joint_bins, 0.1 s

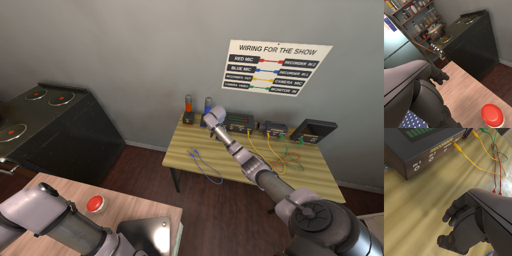R joints 24 34 80 23 -114 131, 473 -537 87, 31 29 -91, -69 -59 -42, 26, tips 15 26 125, 22 67 126, 5 67 125, -11 40 66, -27 37 60. L joints 40 -19 104 -30 -103 11, 586 204 310, 9 -4 -100, -93 -36 -7, 96, tips 15 12 123, 26 -105 124, 5 -106 125, -16 -106 122, -40 -102 103. Torso joints 649. Base. Head -46 49. Camera 215 -56 780, 46 -47 -75, -72 -70 0

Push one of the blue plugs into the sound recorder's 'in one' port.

126 120 132 112 127 116 69 128 128 128 128 128 128 128 128 128 128 128 128 128 128 128 128 128 128 128 128 128 255 128 128 128 128 128 128 128 128 128 128 128 128 128 128 128 128 128 128 128 128 128
